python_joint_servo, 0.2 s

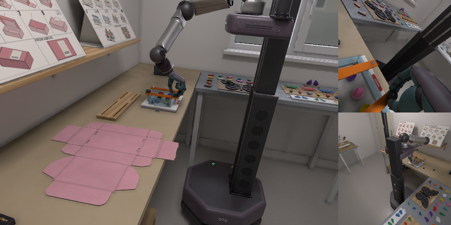R joints 18 109 56 82 99 -84 38, 358 108 864, 0 0 -100, -88 -47 0, 18, tips 12 30 124, 23 61 125, 7 63 125, -10 43 56, -22 42 51. Torso joints 964. Base. Camera 187 1274 1294, 15 -90 -42, -98 -20 7
arm.servo_j([0.322, 1.895, 0.985, 1.437, 1.728, -1.465, 0.655])
arm.gripper.move(0.018)
arm.move_thumb(0.012, 0.030, 0.124)
arm.move_index(0.023, 0.061, 0.125)
arm.move_middle(0.007, 0.063, 0.125)
arm.move_ring(-0.010, 0.043, 0.056)
arm.move_little(-0.022, 0.042, 0.051)
torso.move(0.964)
base.move(0.000, 0.000, 0.000)

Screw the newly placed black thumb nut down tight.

arm.servo_j([0.408, 1.916, 1.016, 1.432, 1.790, -1.405, 0.810])
arm.gripper.move(0.003)
arm.move_thumb(0.024, 0.064, 0.109)
arm.move_index(0.020, 0.043, 0.118)
arm.move_middle(0.005, 0.045, 0.117)
arm.move_little(-0.021, 0.041, 0.052)
